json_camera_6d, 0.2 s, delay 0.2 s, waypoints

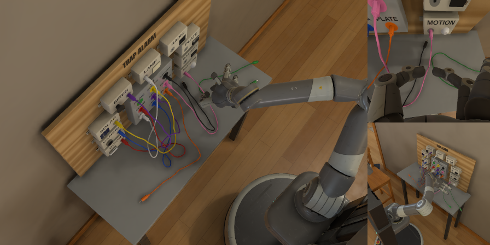R 102 -126 1546, -44 -15 89, 72 -65 24, 14, tips 0 -20 157, 30 125 157, 0 18 160, -30 125 157. Base. Camera 1490, 3 -38 -92
{"arm": {"position": [0.102, -0.126, 1.546], "rotation": [-0.542, -0.744, -0.391, 0.719, -0.652, 0.243], "gripper": 0.014, "thumb": [0.000, -0.020, 0.157], "index": [0.030, 0.125, 0.157], "middle": [0.000, 0.018, 0.160], "ring": [-0.030, 0.125, 0.157]}, "base": [0.000, 0.000, 0.000]}

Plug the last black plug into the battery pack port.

{"arm": {"position": [0.087, -0.076, 1.590], "rotation": [-0.577, -0.802, -0.157, 0.772, -0.598, 0.216], "gripper": 0.015, "thumb": [0.000, -0.019, 0.157], "index": [0.030, 0.125, 0.157], "middle": [0.000, 0.018, 0.160], "ring": [-0.030, 0.125, 0.156]}, "base": [0.000, 0.000, 0.000]}
